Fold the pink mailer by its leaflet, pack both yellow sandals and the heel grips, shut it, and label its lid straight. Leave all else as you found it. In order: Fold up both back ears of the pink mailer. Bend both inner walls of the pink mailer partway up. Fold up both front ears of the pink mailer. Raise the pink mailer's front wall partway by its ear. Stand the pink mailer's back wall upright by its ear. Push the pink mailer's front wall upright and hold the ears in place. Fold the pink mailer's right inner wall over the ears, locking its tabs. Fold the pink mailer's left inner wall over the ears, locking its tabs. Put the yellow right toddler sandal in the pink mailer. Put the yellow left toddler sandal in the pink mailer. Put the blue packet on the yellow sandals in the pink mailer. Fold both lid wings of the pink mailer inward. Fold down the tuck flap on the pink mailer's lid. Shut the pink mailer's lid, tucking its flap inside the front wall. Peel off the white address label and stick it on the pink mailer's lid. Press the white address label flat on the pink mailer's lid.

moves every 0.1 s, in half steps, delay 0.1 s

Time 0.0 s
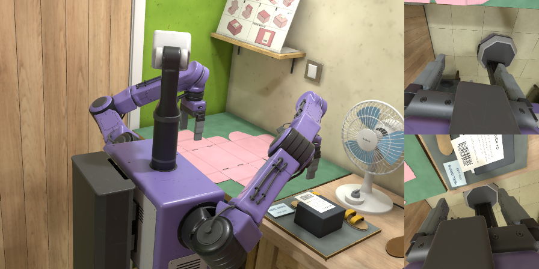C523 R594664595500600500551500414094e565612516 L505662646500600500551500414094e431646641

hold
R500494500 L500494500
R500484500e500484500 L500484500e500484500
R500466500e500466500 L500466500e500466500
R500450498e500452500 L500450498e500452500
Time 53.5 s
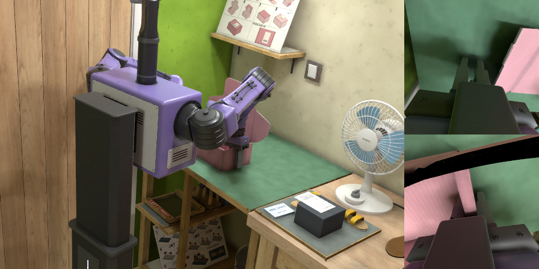C523 R556711690511599489564484425022e558606632 L486712772505600495565493424015e424624728

L512512511
hold
L508510508
hold
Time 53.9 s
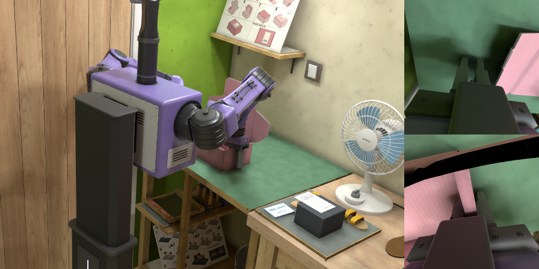C523 R556711690511599489564484425022e558606632 L487712773505600495565493424015e425625728

hold
hold
L522496486498500500500e496500501
L539486466496502499500
L550478450497502497500
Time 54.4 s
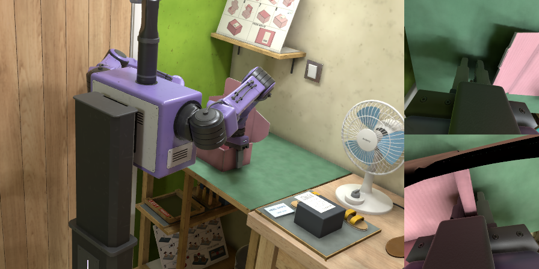C523 R556711690511599489564484425022e558606631 L489711770505600494565492424015e425625728

L555476447497500497500
L555476447495500497500
L552472450492500498500
L549464456489500493500
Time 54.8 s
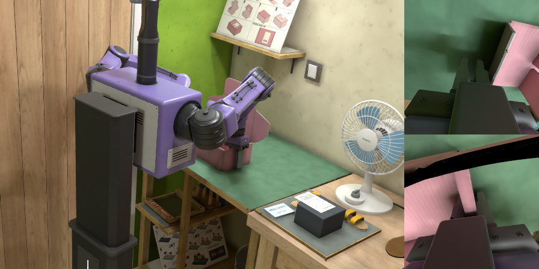C523 R556711690511599489564484425022e558606632 L498705759508599492564489424015e426620728

L544456459484500488500e492492500
L544448461477500483500
L544450461470500479503
L547460457467500474500
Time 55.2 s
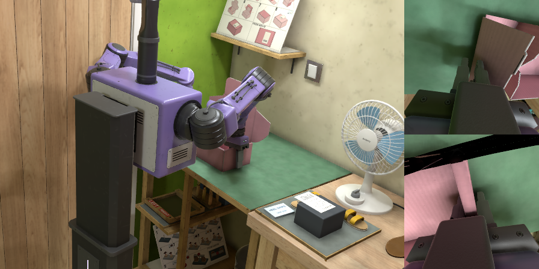C523 R556711690511599489564485425022e558606632 L506695750518596480562473426016e424619727

L549472458465500474523
L549488458470500477500
R506538499 L549500458477500483518
L548506460
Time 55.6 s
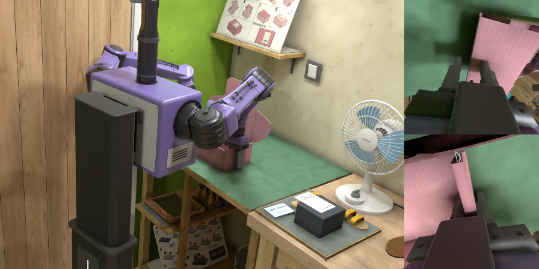C523 R556711690511599489564484425022e558606632 L513690741532587463556451433057e424621728

L546506461496500499500e518502500
L544506461502500502500e518502500
L543506463503500505500e521496499
L538510470506500508500
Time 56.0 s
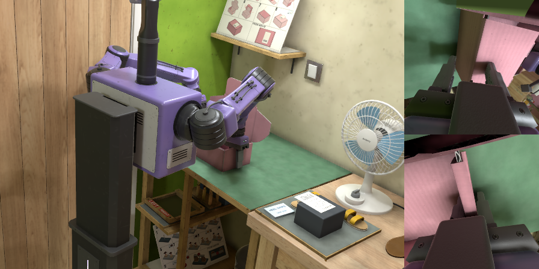C523 R556711690511599489564484425022e558606632 L521689732532587463556451434056e427621728

L532516478512500511500
L523524487519500517500
L515532495526500522503
L512536503527500525500
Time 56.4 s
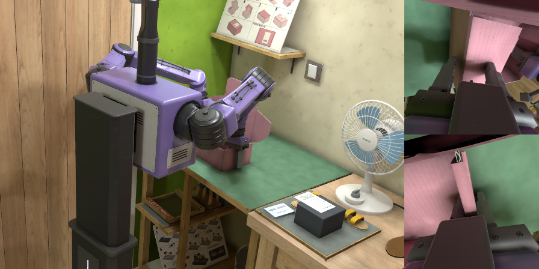C523 R556711690511599489564484425022e558606632 L524692728524593473560464429060e434617727

L509538506528500523500
L508540508522500519500
L506542508519500517500
L504546509517500516500e535502491
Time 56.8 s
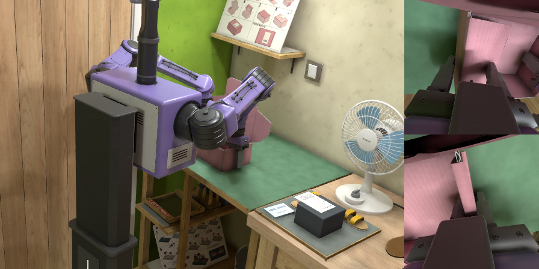C523 R556711690511599489564484425022e558606632 L525698728512599487564483425060e442614725

L502550511517500516495e535506491
R504538499 L501550513513500513500e526512494
L498546516512500511490
L493534523515500514500
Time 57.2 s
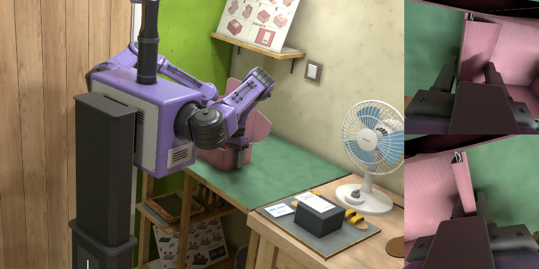C523 R556711690511599489564484425022e558606632 L524706729503600497565495424047e447615724

L489522528520500519493
L487514530524500520500
L489510530522500519482
L493512523515500514500
